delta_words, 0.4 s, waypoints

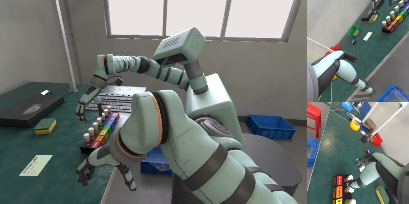R -225 328 539, 6 100 -4, -72 1 -70, 50, tips 13 8 105, 20 70 106, 6 70 105. L -87 301 235, 0 100 0, 98 0 -20, 81, tips 13 10 103, 18 -89 104, 3 -90 105. Base. Camera 494, 1 44 90, 100 -1 0

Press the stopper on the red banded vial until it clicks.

done
